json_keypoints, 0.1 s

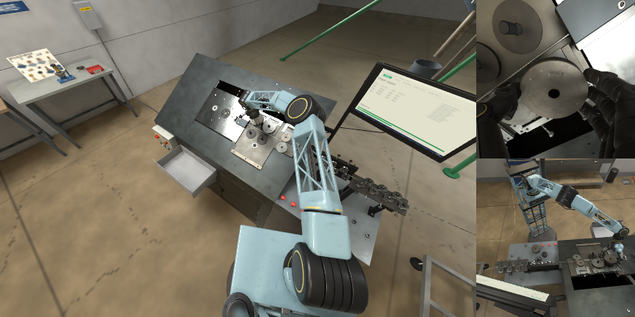R 1013 239 1151, 46 -25 -85, 83 45 32, 98, tips 0 -64 176, 30 49 178, 0 58 179, -30 50 178. Base. Camera 15 216 1939, 60 10 -80, 16 -99 0
{"arm": {"points": [957.7, 268.5, 1253.5, 963.9, 212.1, 1132.4, 1062.2, 265.3, 1170.1], "thumb": [0.0, -63.5, 175.7], "index": [30.3, 49.3, 178.2], "middle": [0.0, 57.8, 178.6], "ring": [-30.3, 49.6, 178.3]}, "base": [0.0, 0.0, 0.000]}

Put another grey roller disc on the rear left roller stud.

{"arm": {"points": [955.8, 269.0, 1258.0, 968.5, 215.8, 1139.5, 1054.3, 262.3, 1172.5], "thumb": [0.0, -37.2, 174.0], "index": [30.3, 37.6, 176.3], "middle": [0.0, 46.4, 178.4], "ring": [-30.3, 38.4, 177.2]}}
